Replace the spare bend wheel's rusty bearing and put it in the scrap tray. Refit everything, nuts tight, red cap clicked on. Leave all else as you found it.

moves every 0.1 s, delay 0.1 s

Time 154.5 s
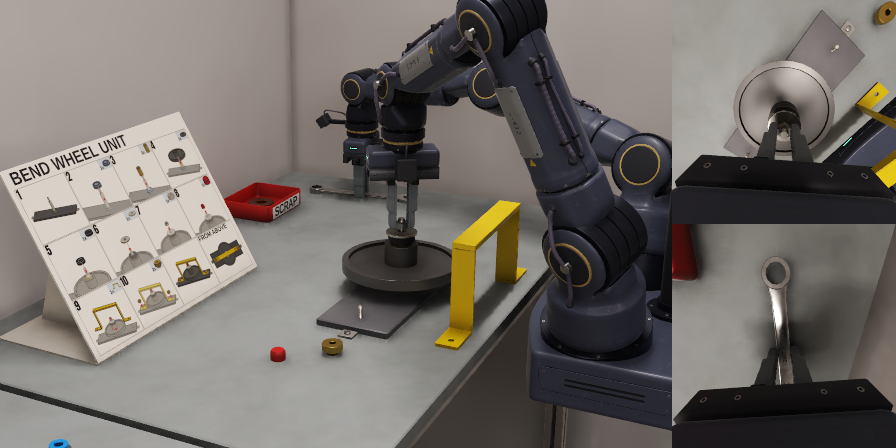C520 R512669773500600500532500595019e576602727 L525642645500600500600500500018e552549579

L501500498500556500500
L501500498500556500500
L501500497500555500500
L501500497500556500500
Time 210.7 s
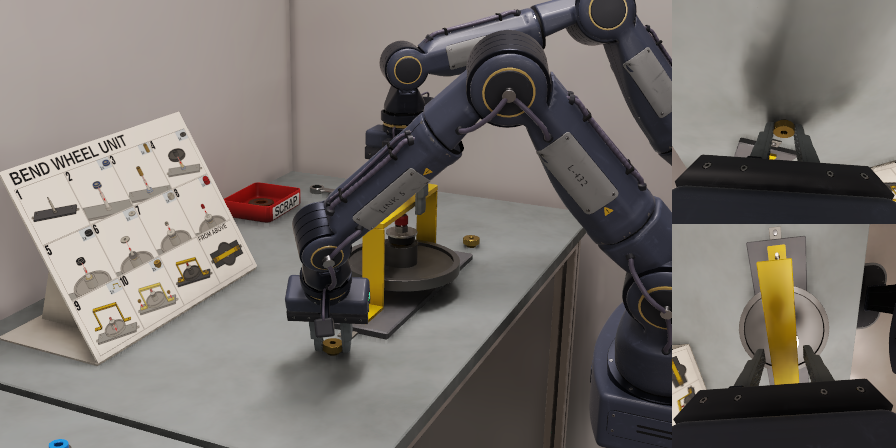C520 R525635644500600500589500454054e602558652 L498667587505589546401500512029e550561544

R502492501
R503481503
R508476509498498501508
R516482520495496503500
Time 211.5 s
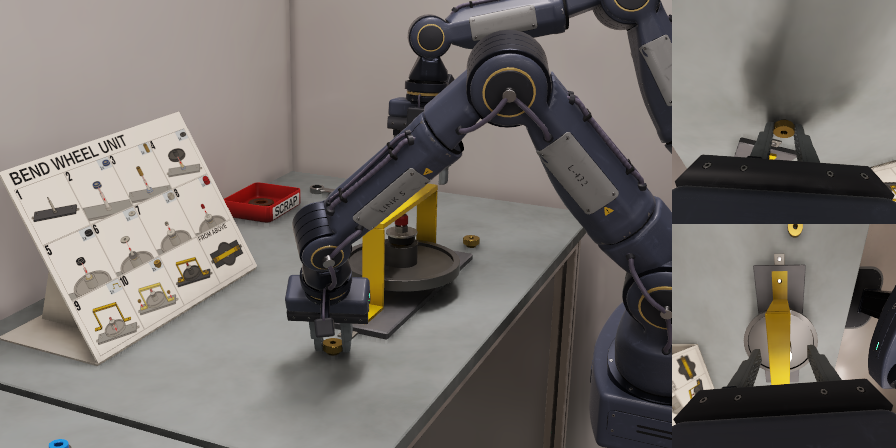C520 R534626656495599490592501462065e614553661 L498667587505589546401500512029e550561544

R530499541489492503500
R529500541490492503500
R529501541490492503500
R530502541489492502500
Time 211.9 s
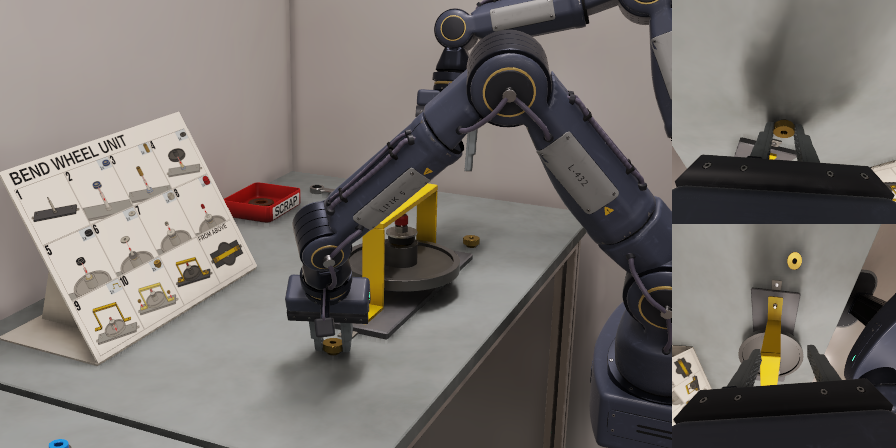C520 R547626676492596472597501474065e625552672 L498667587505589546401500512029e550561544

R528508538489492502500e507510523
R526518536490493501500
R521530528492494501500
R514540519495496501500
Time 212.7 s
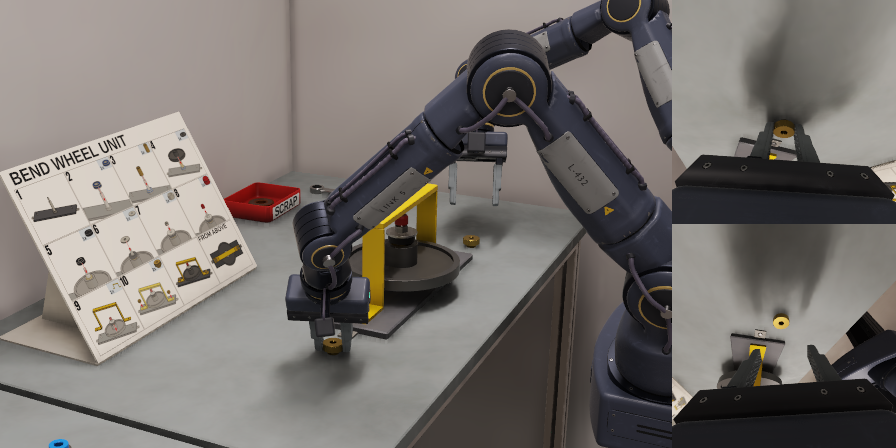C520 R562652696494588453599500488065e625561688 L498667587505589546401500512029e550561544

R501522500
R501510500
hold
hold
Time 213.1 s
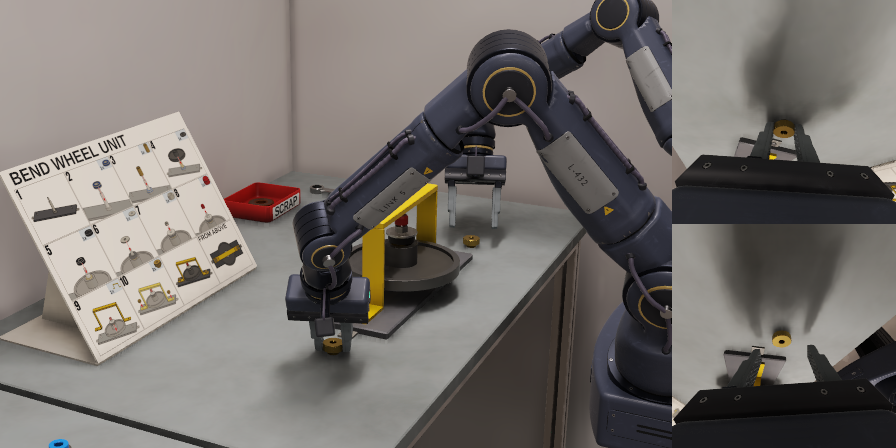C520 R562660696494588453599500487065e622565690 L498667587505589546401500512029e550561544

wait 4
R500499499
hold
hold
hold
R499508500
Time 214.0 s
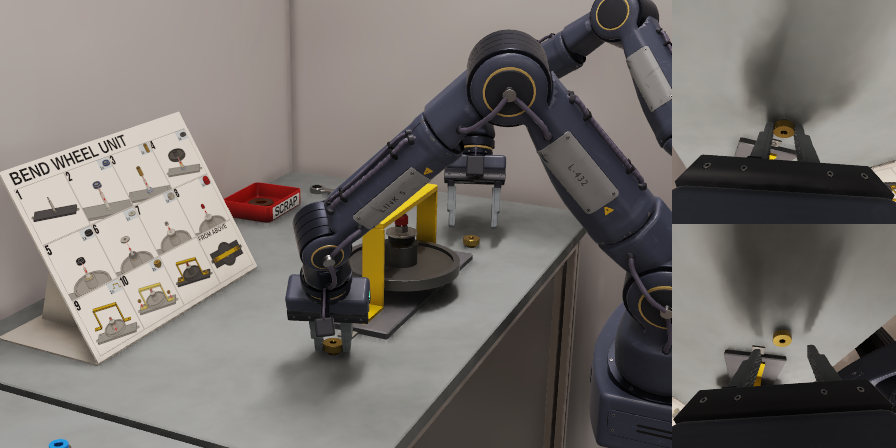C520 R561660695494588453599500487065e622565690 L498667587505589546401500512029e550561544

R498516500500499500500
R499517500
R500512500
R501506499
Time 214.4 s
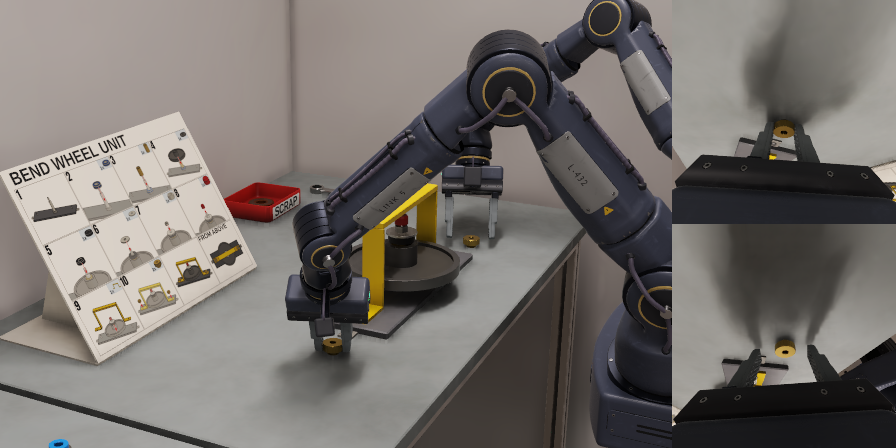C520 R561666696494588453599500488065e620568692 L498667587505589546401500512029e550561544

hold
hold
R501499500500500500460
R501499500500500500460
R501500500500500500460
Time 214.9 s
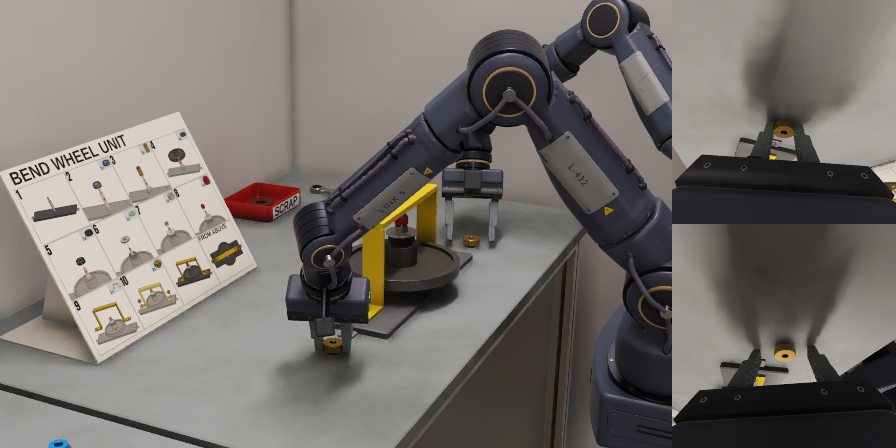C520 R561667696495588453599500488065e619568692 L498667587505589546401500512029e550561544

R501500500500500500464
hold
hold
hold
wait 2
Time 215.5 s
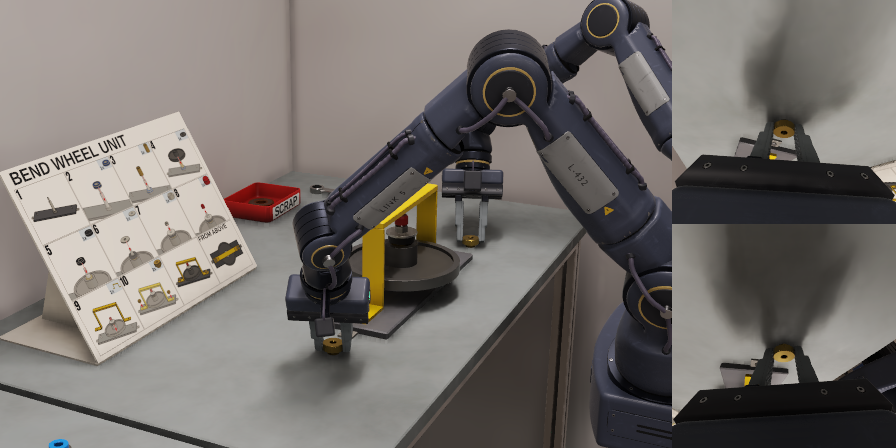C520 R561667696495588453599500488029e619568692 L498667587505589546401500512029e550561544

hold
hold
hold
R500486498500499500500 L502487502500499500500
R497474496500495500500 L503475505500495500500
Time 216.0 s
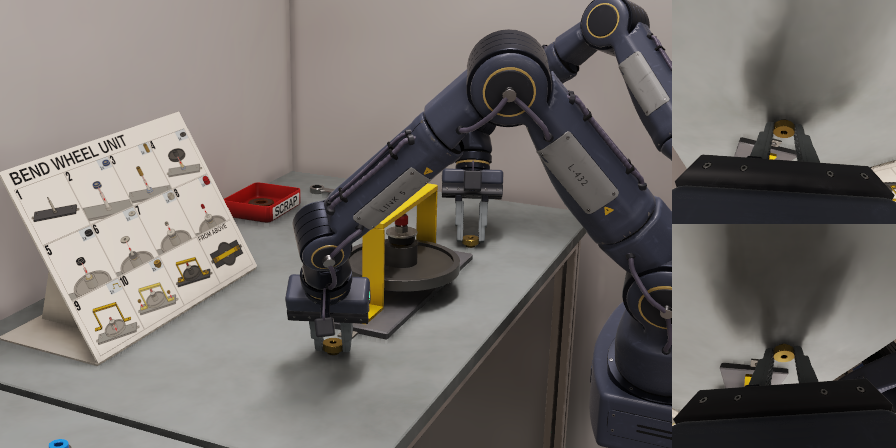C520 R561667696495588453599500488028e619568692 L498667587505589546401500512029e550561544

R490473488500482500500 L508473515500482500500
R482479480500469500500 L512478526500469500500
R476484475500461500500 L514483533500462500500
R476487475500460500500 L514486534500461500500
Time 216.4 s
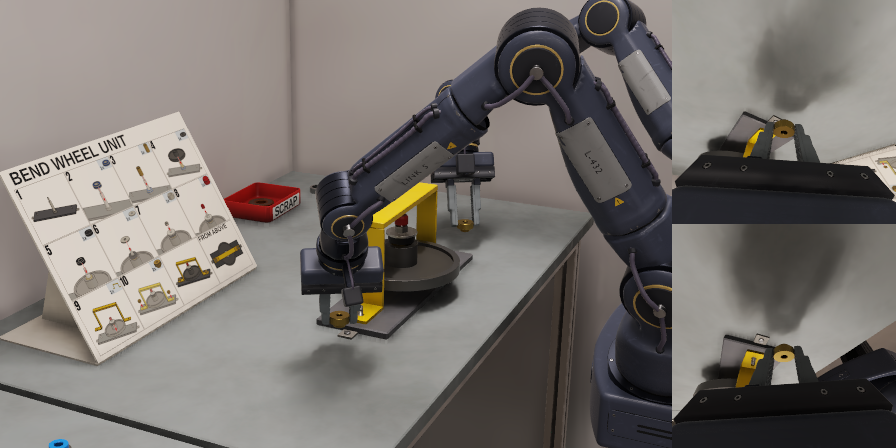C520 R556658691506588453599500513028e615568689 L501658593494589546401500487029e560554545

R477490474500461500500 L514489533500461500500
R479493477500465500500 L514493530499464500500
R484502482500473500500 L511501524499472500500
R490513488500482500500 L507511516500482501500
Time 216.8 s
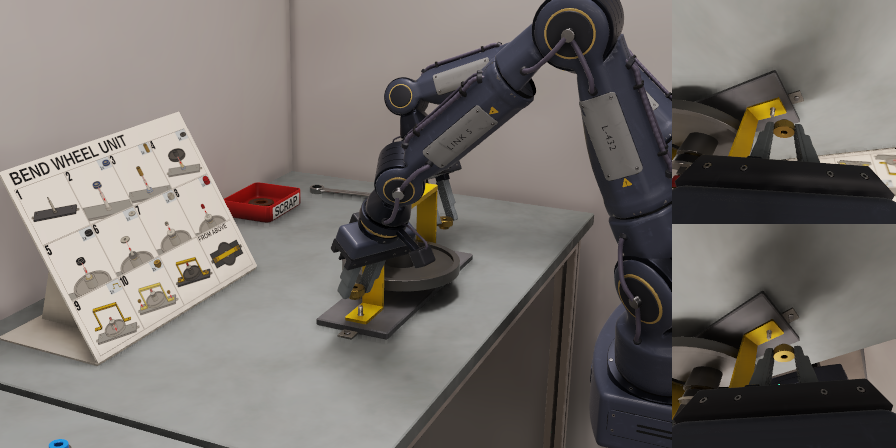C520 R547654682528588462581500559028e600575684 L505654605473589537419500442029e573548558

R496514495500492500500 L503513507500491500500
R499506498
L502500500
hold
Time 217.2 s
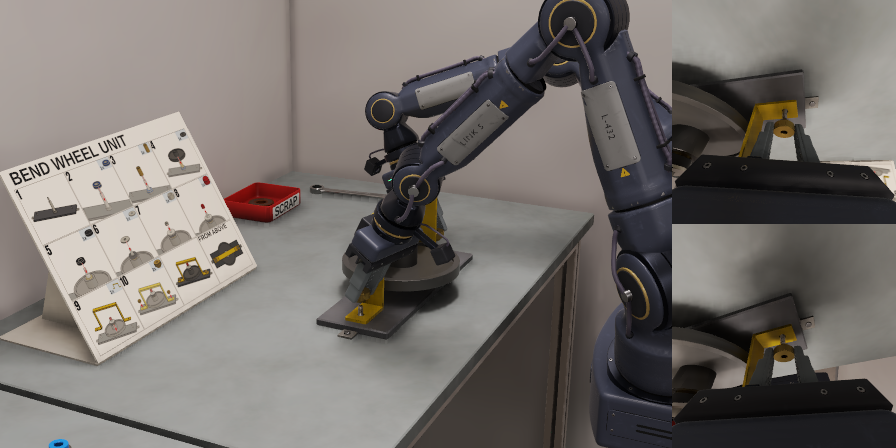C520 R543658678536588469565500576028e594579682 L508657611465589529435499424029e577548569

hold
hold
R501502499 L501502500501500501500
R501506499 L500506500
R501507499 L500507499
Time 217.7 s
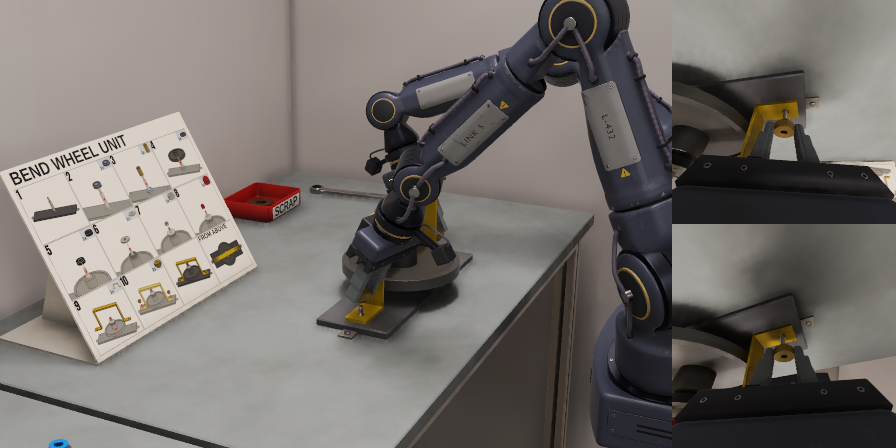C520 R543658678536588469566500575028e595579682 L508658611465589530434500425029e576548569

R500507500 L500507499
R501506500 L501506499
R501506500 L501506500
L501503500
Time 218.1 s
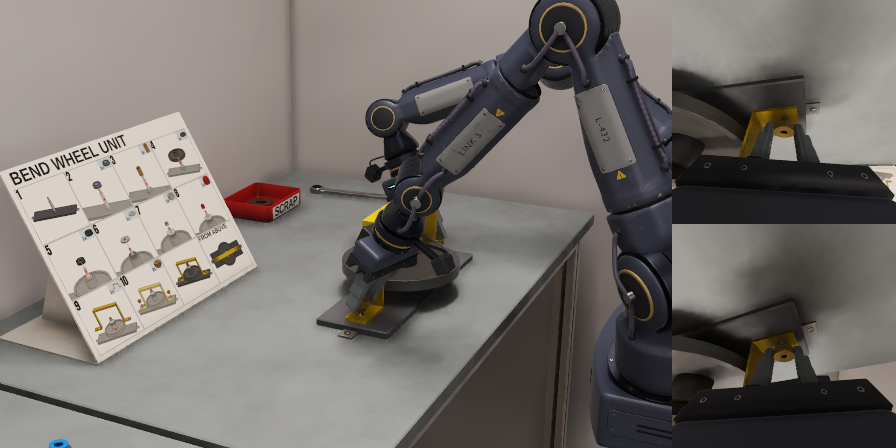C520 R543661678536588469566500575028e594580682 L508661611465589530435500424029e573550569

hold
R501501500500499500500 L501501500
hold
hold
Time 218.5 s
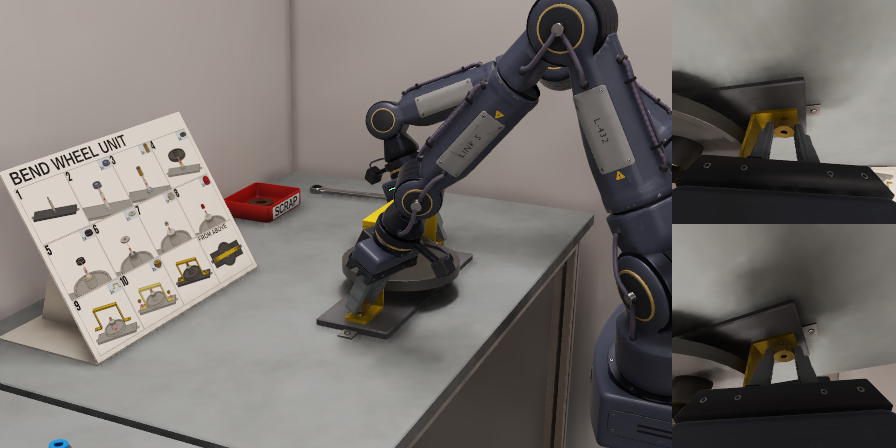C520 R543662678536588469566500575028e593581682 L508662611464588530435499424029e573550569

R501501499500519500500 L502502501500519499500
R500501499500538500500 L502502501500538499500
R500501499500549500500e527484514 L502501501501549499500
R499501499500555500500 L503501501500555500500
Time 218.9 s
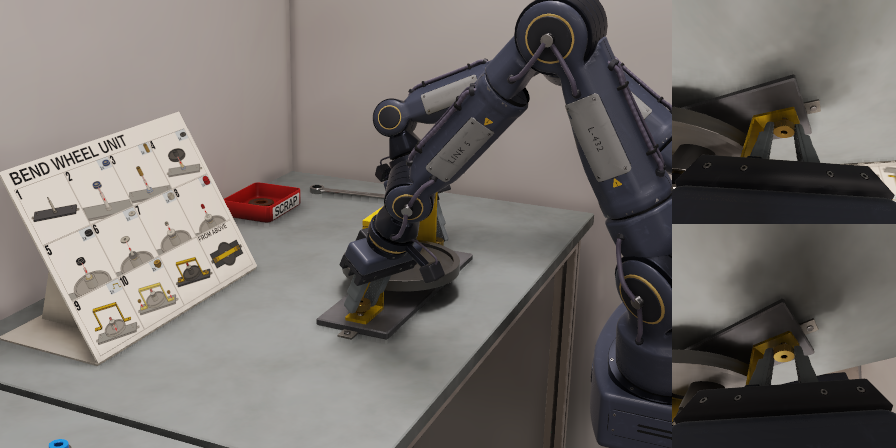C520 R543662678527588461582500557028e597578684 L508662611474589538418500443029e566551559

R499500500500559500500 L503500501500559501500
R499500500500561500500 L503500501501561501500
R499500501501561500500 L503500501501561500500
R499500501501561500500 L503500500501561500500
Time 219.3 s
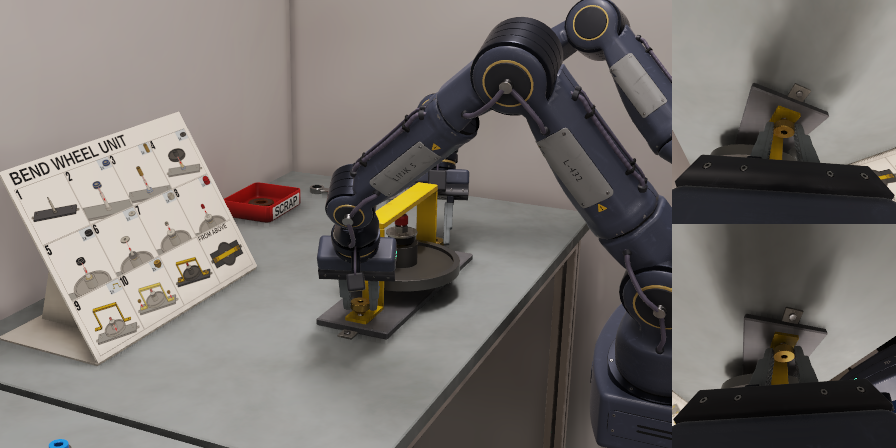C520 R543662678489588454597500477028e612567686 L508662611511589545403500523029e551560549

R499499501500561500500 L502500500501562500500
R499499502500560500500 L502500499501561500500
R500499502500559499500 L502499499501558500500
R500499501500553499500 L501499499501552500500
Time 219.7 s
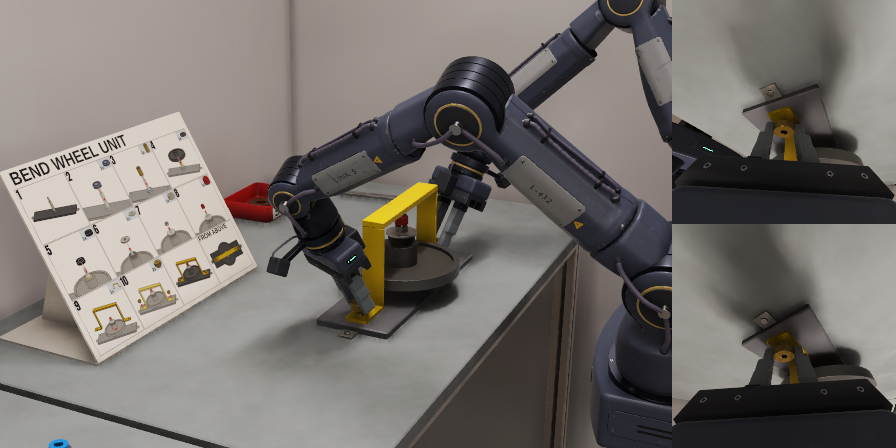C520 R542662678458588479545501411028e621555675 L509662611542589520456501590029e539573557

R500499501500546500510 L501499499501546500510
R500499501500532501500 L500499499501533500509
R500498501500514501500 L500499500501515500500
R500499500500491500500 L501499501501491501500
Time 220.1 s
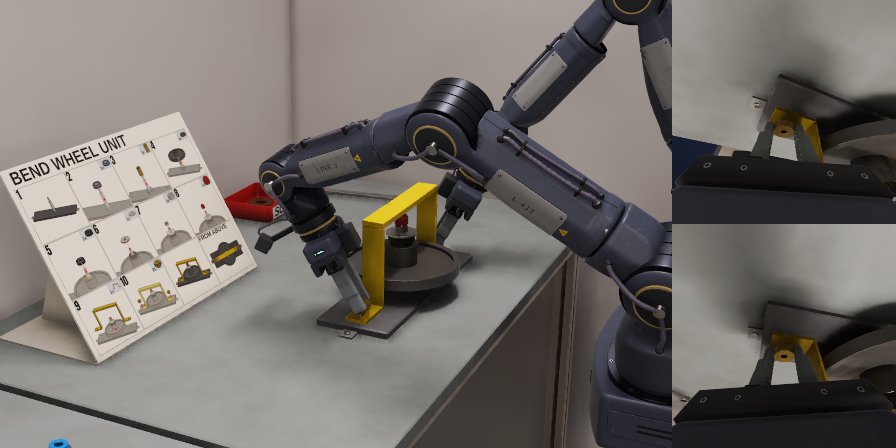C520 R542662678454588509481501402028e616550654 L509662610546588490519501598031e536580567

R500499499499470500500e512506545 L502500500501470501500
R501499500499457500500 L501499500500457500500
R501498499500447501500 L501499501500448500500
R501498498500441501500 L500499501500442500500
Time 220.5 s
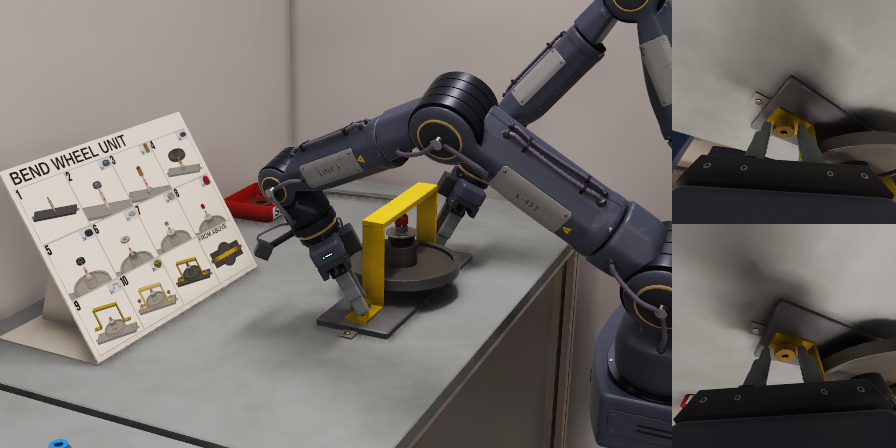C520 R542662679454589494513500401038e619552666 L509662611546589506486500599038e537577562

R502499498499439500500 L500499500501441500500
R502499499499439500500 L500499500501440500500
R502500499499439500500 L499499500500439500500
R502500499500439500500 L499499500500439500500
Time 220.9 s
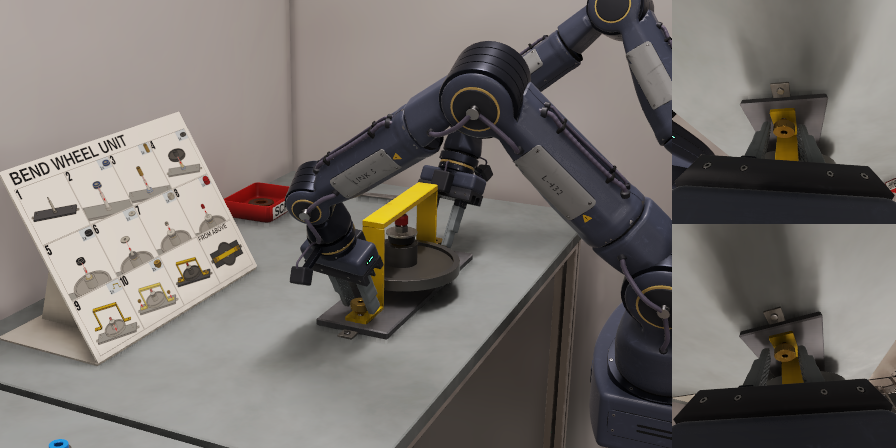C520 R542662678471588464578500437038e616562682 L509662611529588536422500563038e546565551

R502500499500440500500 L499499499500440500500
R502499499500440500500 L500499499500441500500
R502499499500447500500 L500499499500447501500
R502500499500452500500 L500499500499451501500
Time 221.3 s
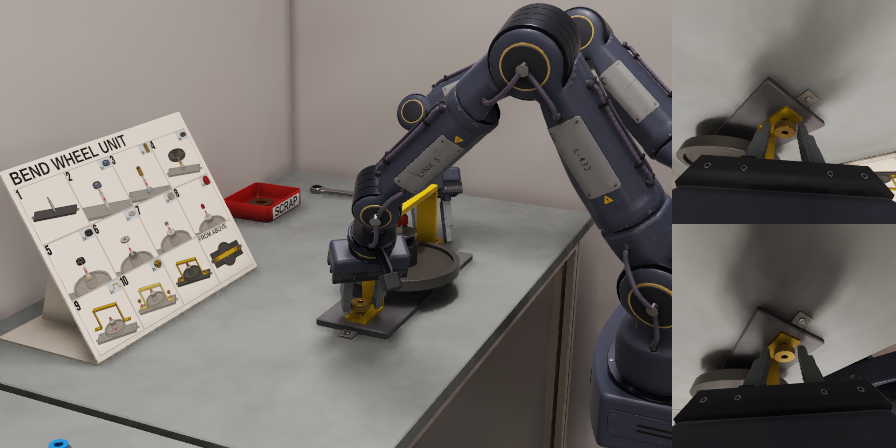C520 R543662678509588454598500521038e602574685 L508662611491589546402501480038e560554552

R502500500500462500481 L500499500499461500482
R502500500500479499500 L499498500500479501500
R501499499500500500500 L500499499500500501500
R500499498500522500500 L501501499500523500500
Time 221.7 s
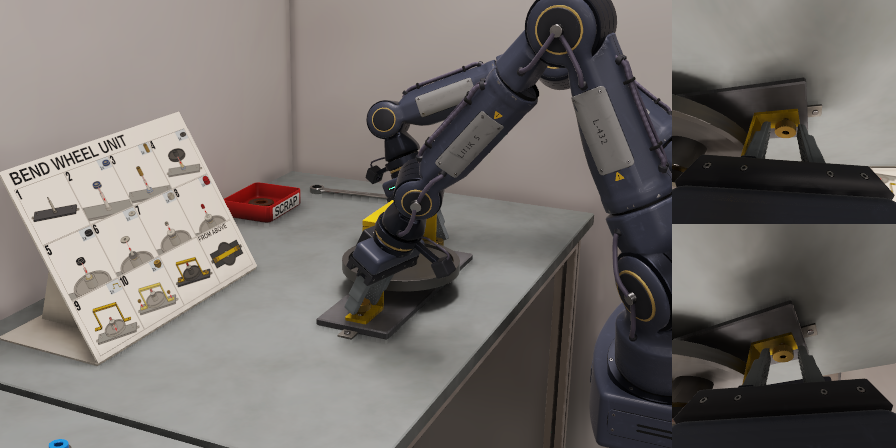C520 R543662679536588469566500576037e593580682 L508662611465588531435500424038e573550568

R501499499500539500500 L501500500500539500500
R500499499500549500500 L502499501500550499500
R500499499500556500500 L502499501500556500500
R500499499500559500500 L502499502500559500500
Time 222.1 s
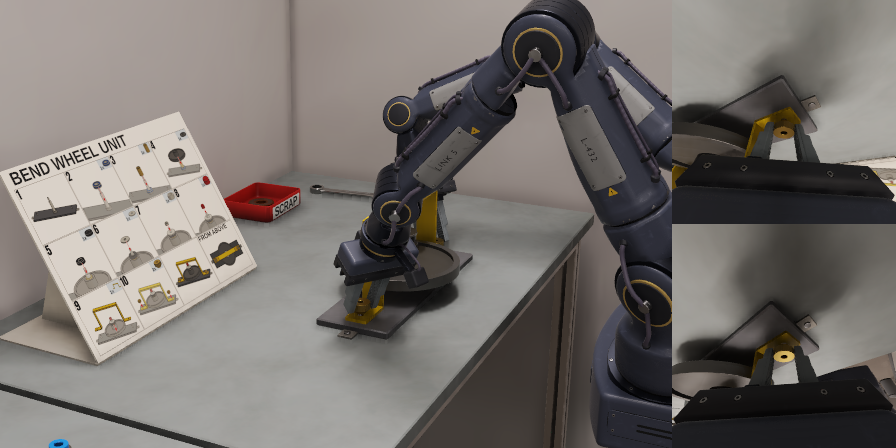C520 R543662678517588456593501537028e601575685 L508662611483589543407500463029e561553553

R499499499500561500500 L503499501501562500500
R499499500500559499500 L503499501501560500500
R499499500500560499500 L503499501501561500500
R499499500500561500500 L503499501501561500500
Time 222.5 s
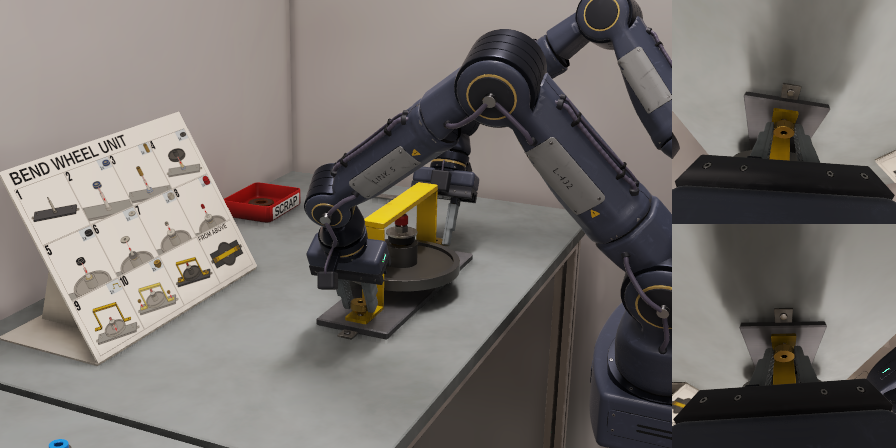C520 R543662678477588459588501452028e615562683 L508662611522589540412501548029e547564550

R499500501500561500500 L502499500501561500500
R499500501500555500500 L502499500502556499500
R499500501500549500500 L502499500501550499500
R499500501500543500510 L502499499501544500510
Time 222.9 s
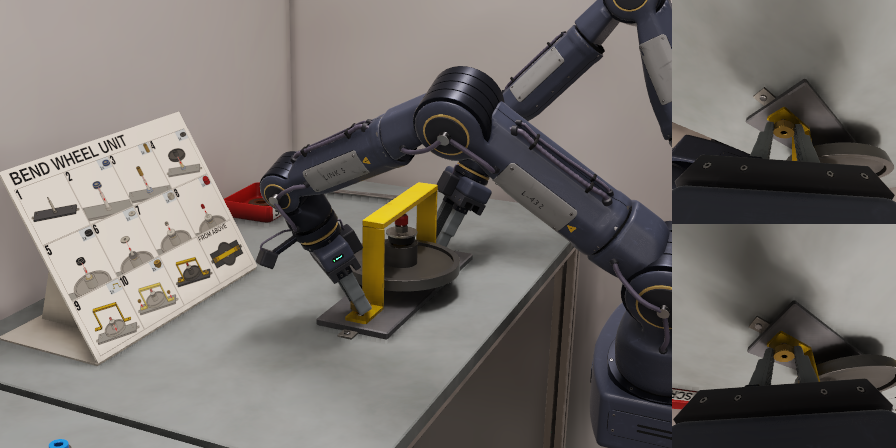C520 R542662678454588491520500402028e621552669 L509662611546589509480501598029e537577560

R499499501500528500500 L501499500501529500500
R499499501500512500500
L501499500
hold
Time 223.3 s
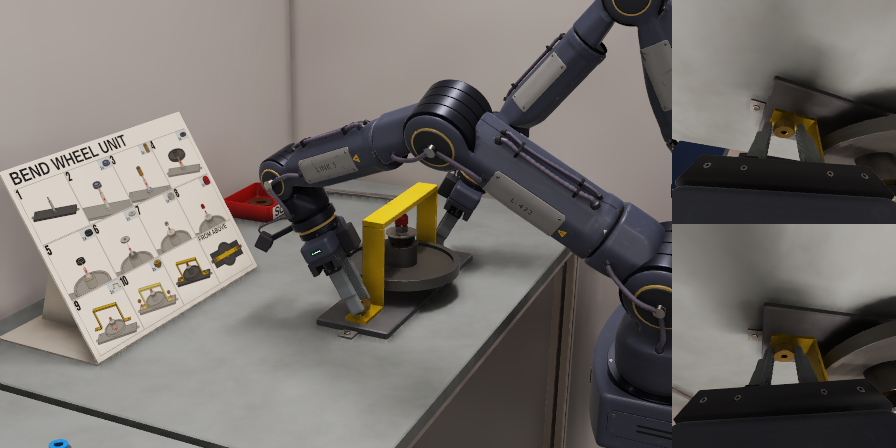C520 R542662678454588511477500403032e615550651 L509662610546588489522500597039e536581567

hold
R500499499500500500500
hold
L501499500500501500500
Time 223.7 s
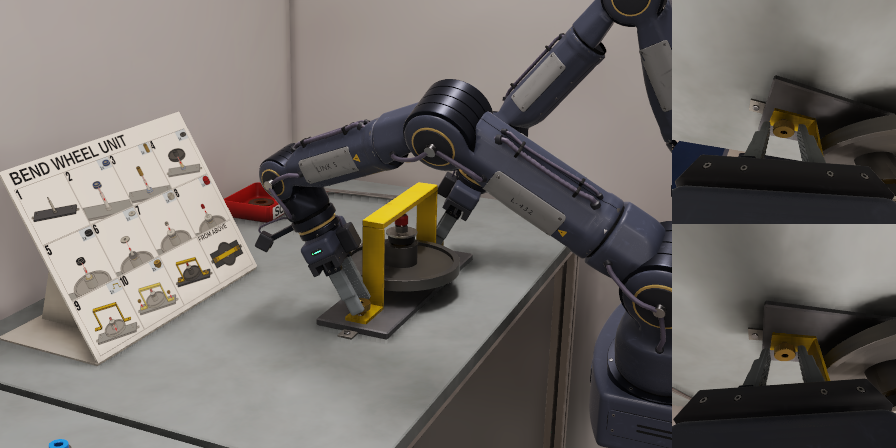C520 R542662679454588511477500403038e615550651 L509662611546588490522500598039e536581567

R501500500
hold
hold
R501500499500482500500 L502500500500481501500e498497487
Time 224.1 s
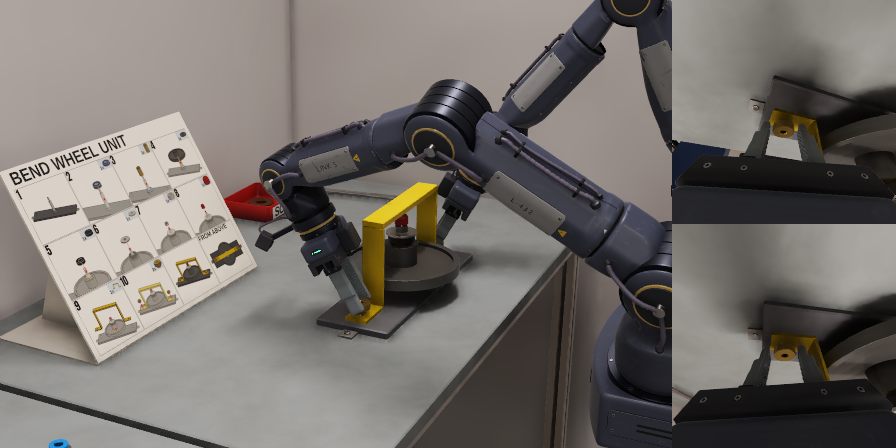C520 R542662679454588511477500403038e615550651 L509662611546588489523500597039e536581567

R501500499500463500500 L502500500500463501500
R501498500500453501500 L501498500500453500500
R501497499500447501500 L500498501500447500500
R501497499500441500500 L500499501500441500500
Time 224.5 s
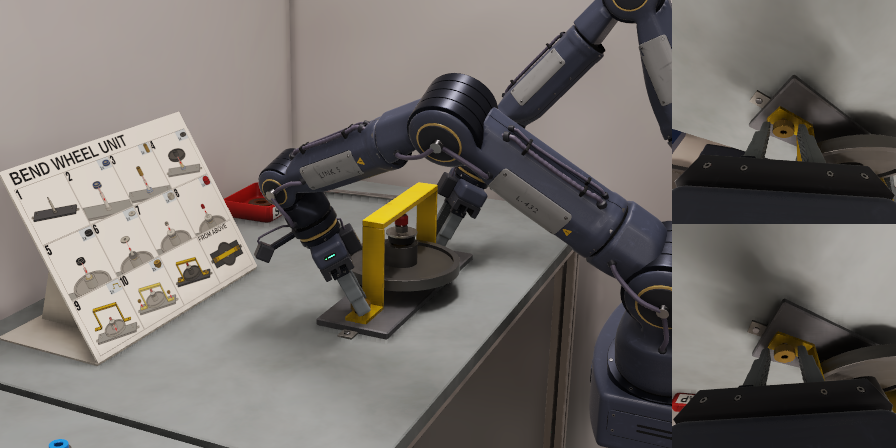C520 R542662678454589495511500401038e620552669 L509662611546589505489500599039e537577559

R501498499499439500500 L500499500501440500500
R502499499499439500500 L499499500501439500500
R502500499499440500500 L499499500500441500500
R502500499500440500500 L500499500500441500500
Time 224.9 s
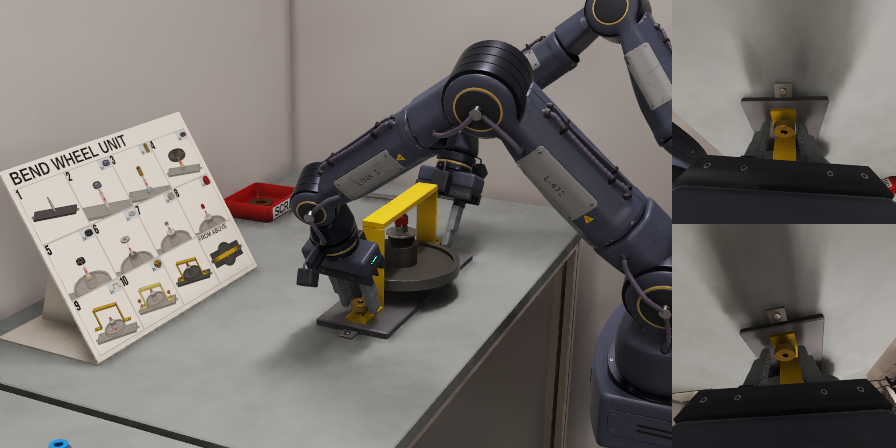C520 R542662678477588459588500452038e616563683 L509662611522588541412500548039e547564549

R502500499500439500500 L500499499500439500500
R503500499500441500500 L499499499500441500500
R503500500500447500500 L499499499500447500500
R502499500500453500481 L500499500499452500481
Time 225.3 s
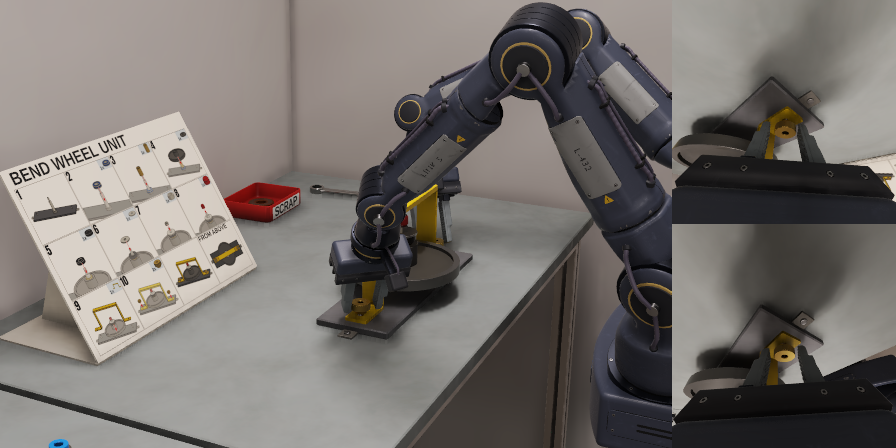C520 R543662678516588456593501536038e601575686 L508662611484589544407501465039e560554552

R501499500500466499500 L500499499499465501500
R501499499500483499500 L500498500500483502500
R501500499500507500500 L500500499500507500500
R501500498500528500500 L502500501500529499500e474506467
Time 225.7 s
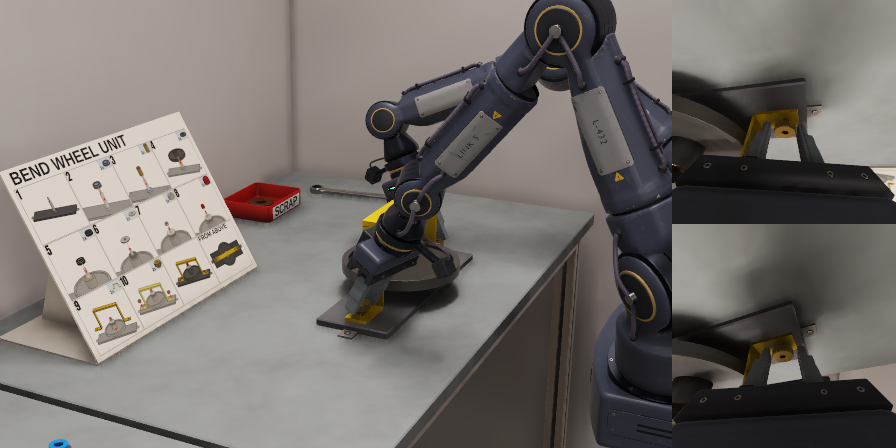C520 R543662679536588469566500575037e593581682 L508662611465588531434500425036e572550567

R501500498500542500500 L502500501500542500500
R501500498500551500500 L502500501500551500500
R500500498500558500500 L503500501500558500500
R500500498500560500500 L503500502500561501500
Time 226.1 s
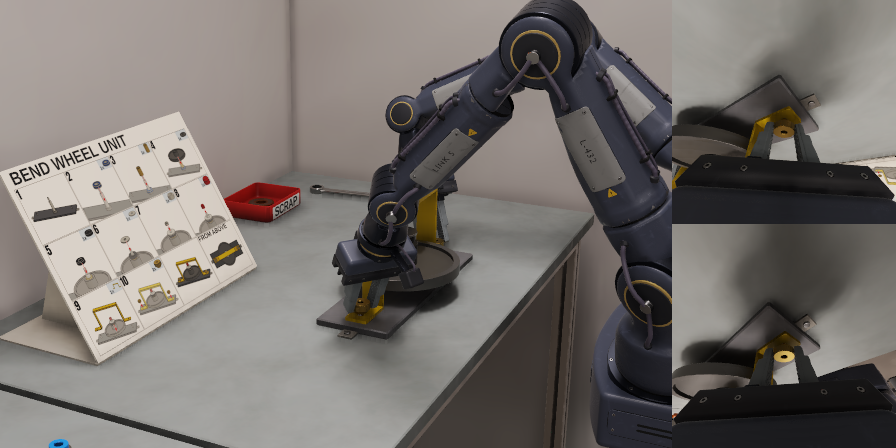C520 R543662678519588457591501541029e602575686 L508662611481588542409500458029e560554552

R499500499500561500500 L503500501501562500500
R499500499500561499500 L503500501501562500500
R499500499500560499500 L503500501501561500500
R498500500500560500500 L503500501501561500500
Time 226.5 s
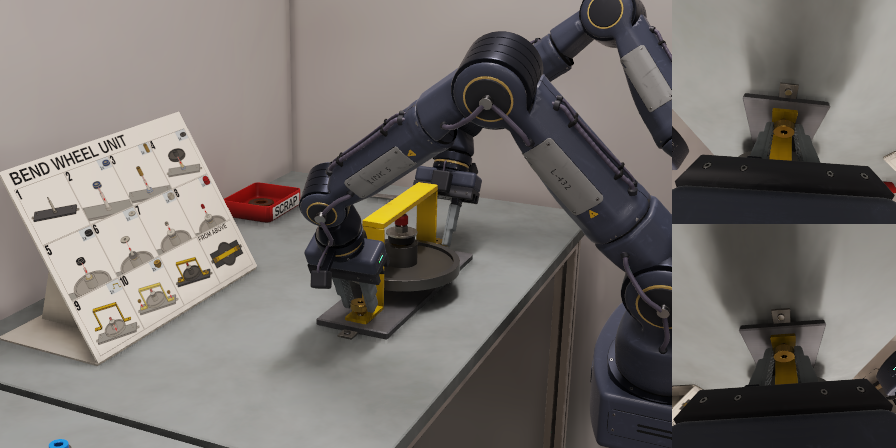C520 R543662678474588461584501446029e617562682 L508662611525589539416501554029e546565551

R499500500500559500500 L502500500501560500500
R499500500500554500500 L502500500501554500500
R499500500500549500500 L502500500501549499500
R499500501500541501510 L501500500501542499510
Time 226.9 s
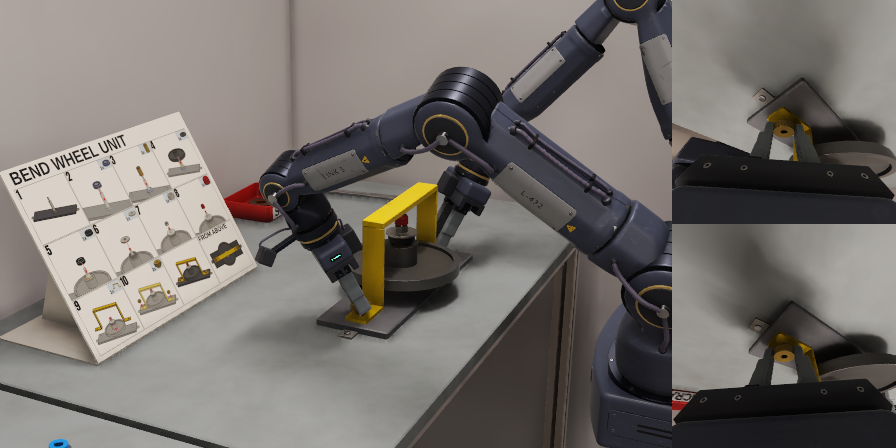C520 R543662678455588489525500403029e620552667 L509662611545589511475501597029e537577562

R499500501500523501509 L501500500501525500509
R498500500500502500500 L501500500501503500500
R498500500500479500500 L501500501501480500500
R499500500500463500500 L501500501501463500500
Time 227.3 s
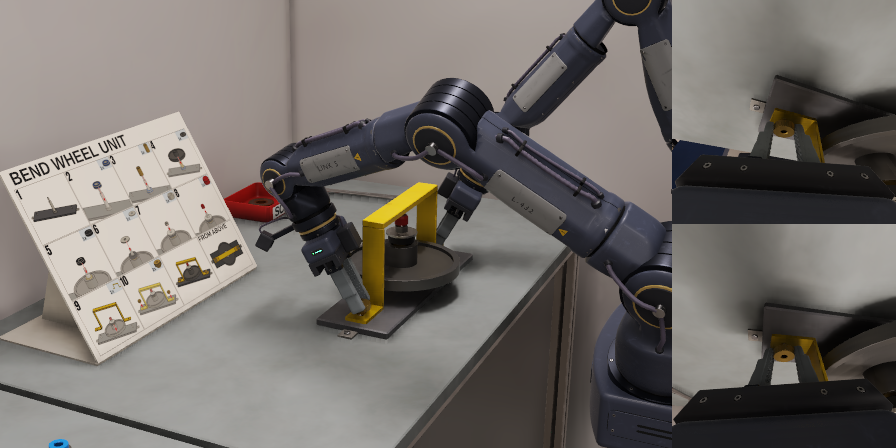C520 R543662678454588511478500402029e615550653 L509662610545588489522501598029e536580568

R502498500500453500500e514513555 L501498501500453501500
R501497499499444500500 L501498500500445500500
R501498499499439501500 L500499501501440500500
R501499499499438501500 L499499500501438500500
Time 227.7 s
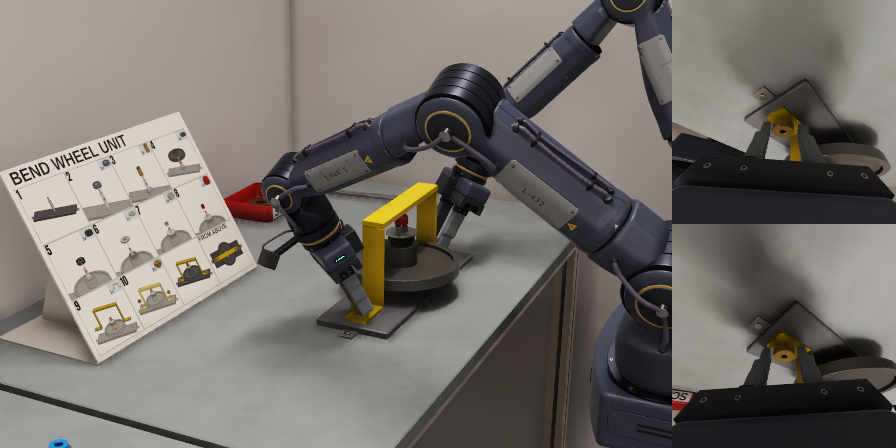C520 R542662678458589481542500409038e620555674 L509662611542589519458500591038e539573558

R502499498499438500500 L500499500500439500500
R502499499500439500500 L500499500500440500500
R502500500500439500500 L499499500500439500500
R502500500500439500500 L499499499500439500500
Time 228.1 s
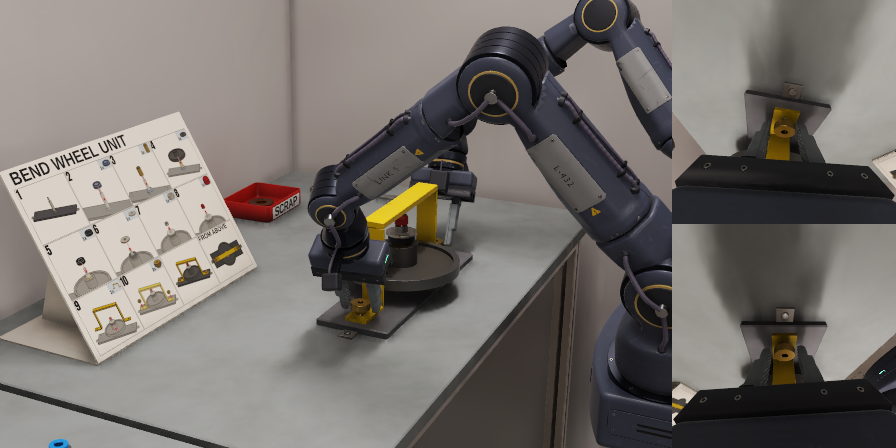C520 R542662678489588455597500476038e611566685 L509662612512588545403500524038e551560549

R503500499500443500500 L499499499500443500500
R502500499500449500500 L500499500499449501500
R502499500500455500482 L500499500499455501482
R501499500500469499500 L500499500500469501500
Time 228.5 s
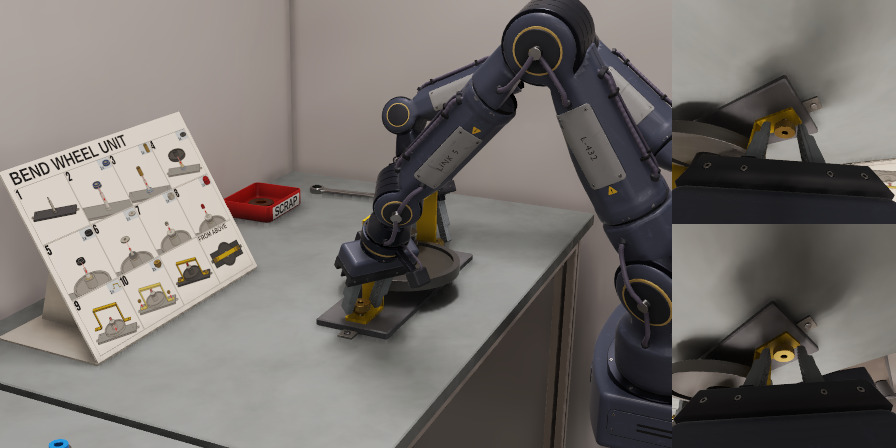C520 R543662678522588459588501548038e598578685 L508662611478588541412501452038e565551558

R501500499500487499500 L500498499500487501500
hold
L501500500
hold
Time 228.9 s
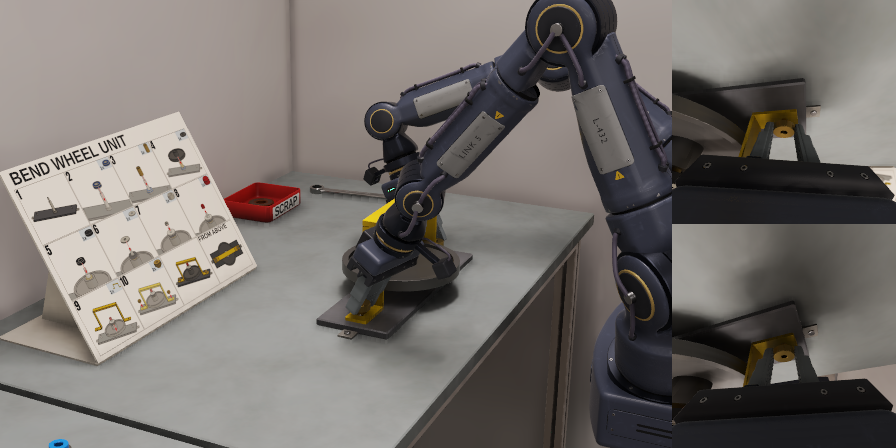C520 R543662678536588469565500576029e593581682 L508662611464588530435500424029e573550568

hold
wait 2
R501499499500518501500 L502501501500518499500
R501499499500536501500 L502500502500536499500
R501499498500547500500 L502500502500548500500
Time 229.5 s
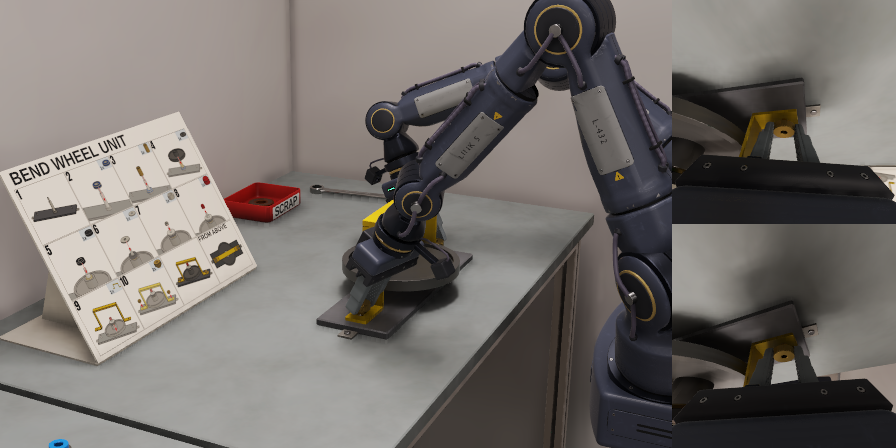C520 R543662678533588466571500570028e594580683 L508662611467588533429500430029e570550565

R500499498500554500500 L502500502500554500500
R500500498499559500500 L502500502500559500500
R500500499499560500500 L503500502501561501500
R499499499500559499500 L503500502502561500500
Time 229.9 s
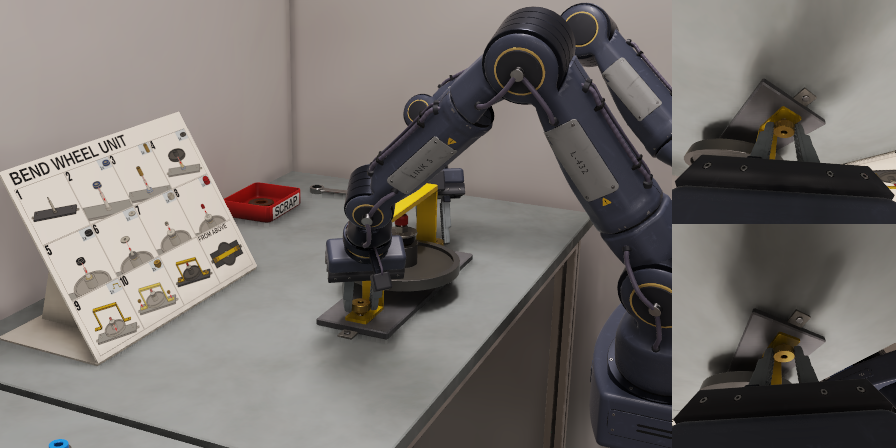C520 R543662678505589454599501511028e608570686 L508662611495589545401500488029e555557549

R499499499500560499500 L503500501502561500500
R499499500500561499500 L503500501501561500500
R499500500500560500500 L503500501501561500500
R499500500500556500500 L502500500501558500500
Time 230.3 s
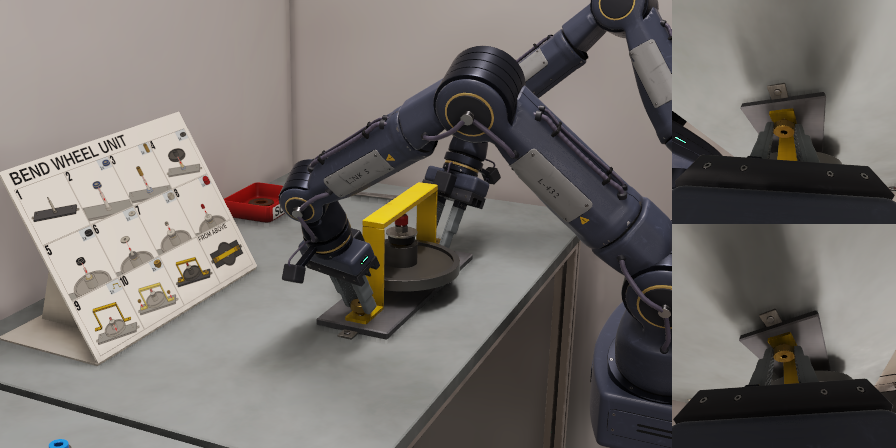C520 R543662678463588471563501422028e620557678 L509662611536589529436501577029e542570554

R499500500499551500500 L502500500501553499500e485527525
R499500500499546500510 L502500500501547499510
R499500501500533500509 L501500500501533500509
R499499500500515500500 L501500500501516500500
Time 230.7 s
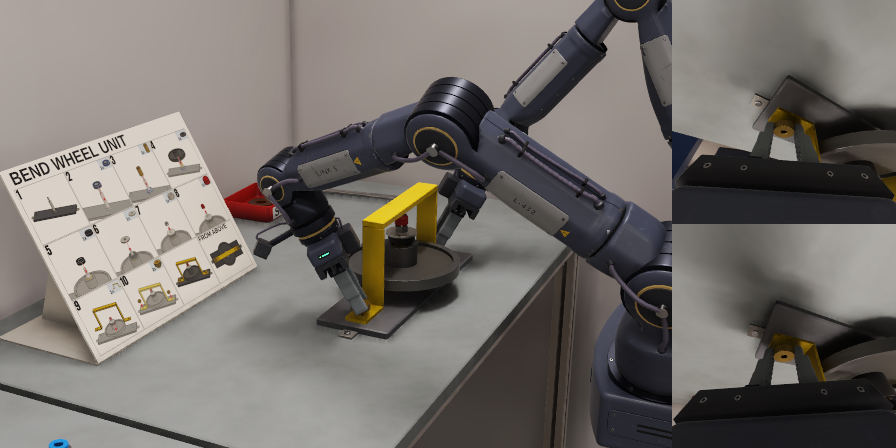C520 R543662678453588504491500400028e617550658 L509662610547588495508501600029e535580565

R499500500500493500500 L502500500501494500500
R500499499500471500500 L501500500501472500500
R501499500500458500500 L501499501500458500500
R501498500499449501500 L501499501500449500500
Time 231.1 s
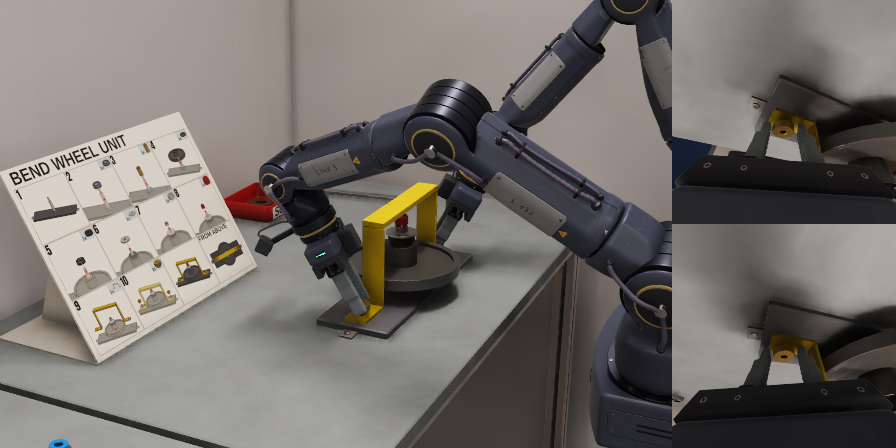C520 R542663678454589503496501400037e617551660 L509662611547588498505500600038e535580564

R501498499499442501500 L500499501500443500500
R501498499500439501500 L499499500500440500500
R501499498500438500500 L499499500500439500500
R502499498500438500500 L500499500500439500500
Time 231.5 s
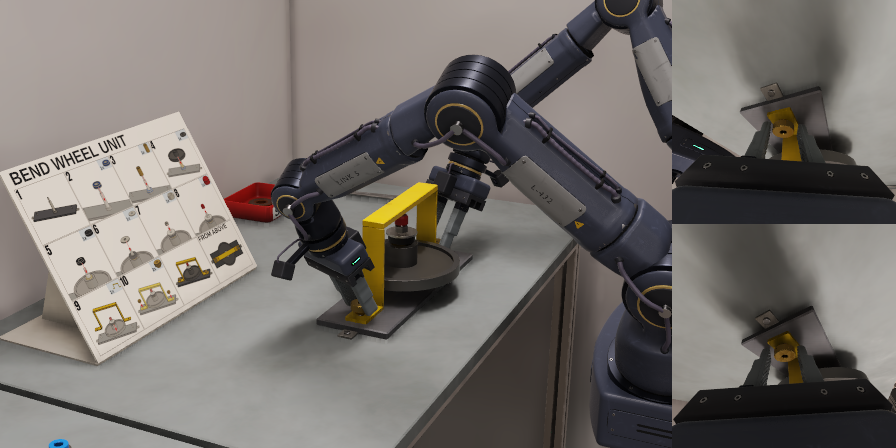C520 R542662678462588472560500420037e619559680 L509662611538588528440500580038e542569552

R502499499499440500500 L500498500500440501500
R502500500499440500500 L499499499500440501500
R503500500500440500500 L499499499500440501500
R502500499500444500500 L499499499500444500500
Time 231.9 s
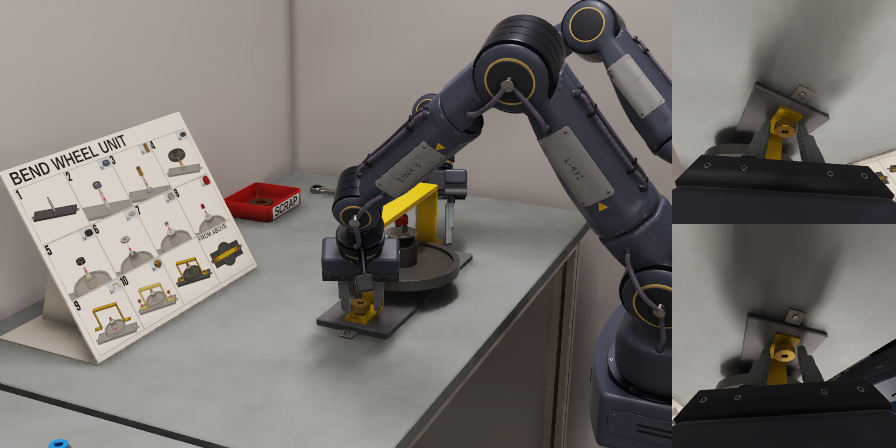C520 R543662678502588453600501506037e607571687 L508662611497589546400500494038e555557549

R502499499500451500500 L500499500500451500500
R502500499500460500482 L500499500500460501482
R502500500501477500500 L500498500500477501500
R501499499501497500500 L500499500499497501500
